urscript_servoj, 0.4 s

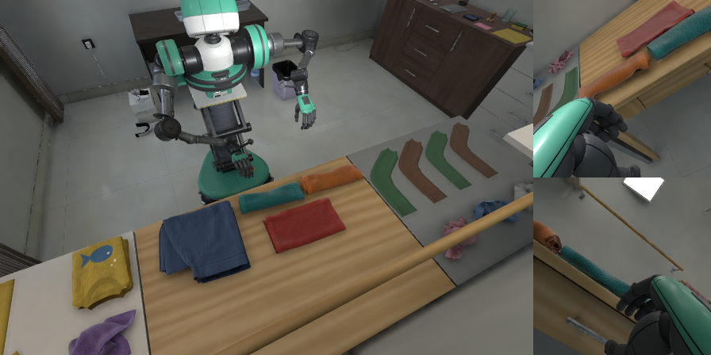R joints 65 23 -118 96 -43 -93 122, 504 -20 770, 83 2 -56, 56 0 83, 42, tips 15 19 124, 21 75 126, 4 76 125, -13 76 122, -28 78 109. L joints -44 81 47 139 57 -62 52, 414 288 921, 1 -9 -100, -100 -4 0, 46, tips 15 -16 125, 21 -77 125, 4 -77 125, -13 -77 121, -27 -80 109. Torso joints 228. Base. Camera 1221 -254 1738, -55 25 -80, 40 92 1
servoj([1.1319, 0.4009, -2.0508, 1.6766, -0.7451, -1.6262, 2.1270]) # right
rq_move(144) # right
set_thumb([0.015, 0.019, 0.124]) # right
set_index([0.021, 0.075, 0.126]) # right
set_middle([0.004, 0.076, 0.125]) # right
set_ring([-0.013, 0.076, 0.122]) # right
set_little([-0.028, 0.078, 0.109]) # right
servoj([-0.7663, 1.4119, 0.8225, 2.4229, 1.0035, -1.0784, 0.9126]) # left
rq_move(133) # left
set_thumb([0.015, -0.016, 0.125]) # left
set_index([0.021, -0.077, 0.125]) # left
set_middle([0.004, -0.077, 0.125]) # left
set_ring([-0.013, -0.077, 0.121]) # left
set_little([-0.027, -0.080, 0.109]) # left
set_torso([0.228])
set_base([0.000, 0.000, 0.0000])

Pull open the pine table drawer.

servoj([1.0518, 0.3140, -2.0740, 1.3923, -0.8800, -1.6394, 2.2767]) # right
set_thumb([0.015, 0.018, 0.124]) # right
set_index([0.021, 0.075, 0.125]) # right
set_middle([0.004, 0.075, 0.125]) # right
rq_move(132) # left
set_middle([0.004, -0.078, 0.125]) # left
set_ring([-0.012, -0.077, 0.122]) # left
